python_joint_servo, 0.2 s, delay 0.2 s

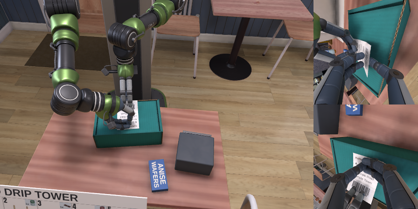R joints -6 28 47 64 -91 74, 576 -12 93, -10 41 -91, 21 -88 -43, 0, tips 0 -7 144, 12 0 144, -12 0 144. L joints -35 1 95 -1 -95 35, 496 -8 112, 67 -1 -75, -75 1 -67, 6, tips 0 12 145, 12 -11 146, -12 -11 146. Torso joints 735. Base. Camera 1074 34 742, -66 8 -74, 9 100 2
right.servo_j([-0.102, 0.497, 0.828, 1.118, -1.585, 1.287])
right.gripper.move(0.000)
right.move_thumb(0.000, -0.007, 0.144)
right.move_index(0.012, 0.000, 0.144)
right.move_middle(-0.012, 0.000, 0.144)
left.servo_j([-0.618, 0.024, 1.666, -0.015, -1.662, 0.608])
left.gripper.move(0.006)
left.move_thumb(0.000, 0.012, 0.145)
left.move_index(0.012, -0.011, 0.146)
left.move_middle(-0.012, -0.011, 0.146)
torso.move(0.735)
base.move(0.000, 0.000, 0.000)

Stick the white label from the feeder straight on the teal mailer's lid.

right.servo_j([-0.104, 0.501, 0.807, 1.117, -1.577, 1.277])
right.move_thumb(0.000, -0.005, 0.144)
right.move_index(0.012, 0.003, 0.146)
right.move_middle(-0.012, 0.002, 0.146)
left.servo_j([-0.617, 0.024, 1.667, -0.015, -1.664, 0.607])
left.gripper.move(0.025)
left.move_thumb(0.000, 0.024, 0.145)
left.move_index(0.012, -0.017, 0.146)
left.move_middle(-0.012, -0.017, 0.146)
